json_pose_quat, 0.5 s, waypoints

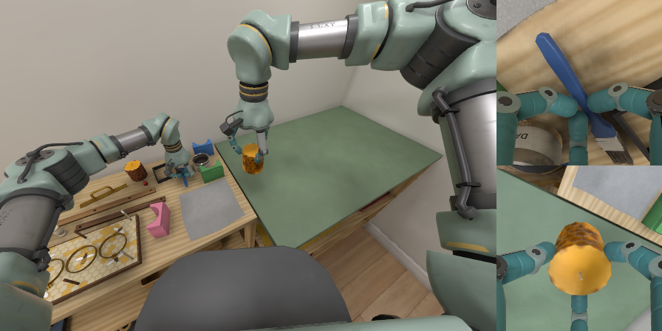R 458 -39 251, 0 0 -100, 94 33 -1, 56, tips 0 -33 146, 29 18 146, -35 20 146. L 593 234 14, 0 0 -100, -41 91 0, 9, tips 0 17 132, 8 -6 131, -9 -6 131. Base. Head -4 45. Camera 108 -4 547, 70 -5 -71, -6 -100 0
{"right": {"position": [0.458, -0.039, 0.251], "rotation": [0.001, -0.579, -0.815, 0.003], "gripper": 0.056, "thumb": [0.000, -0.033, 0.146], "index": [0.029, 0.018, 0.146], "middle": [-0.035, 0.020, 0.146]}, "left": {"position": [0.593, 0.234, 0.014], "rotation": [0.000, 0.212, -0.977, 0.000], "gripper": 0.009, "thumb": [0.000, 0.017, 0.132], "index": [0.008, -0.006, 0.131], "middle": [-0.009, -0.006, 0.131]}, "base": [0.000, 0.000, 0.000], "head": [-0.065, 0.786]}

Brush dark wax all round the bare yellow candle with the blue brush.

{"right": {"position": [0.457, -0.039, 0.251], "gripper": 0.041, "thumb": [0.001, -0.018, 0.142], "index": [0.007, 0.007, 0.137], "middle": [-0.014, 0.010, 0.139]}, "left": {"position": [0.593, 0.234, 0.028], "rotation": [-0.001, 0.208, -0.978, -0.001], "gripper": 0.000, "thumb": [0.000, 0.012, 0.129], "index": [0.005, -0.003, 0.128], "middle": [-0.006, -0.003, 0.128]}, "base": [0.000, 0.000, -0.001]}
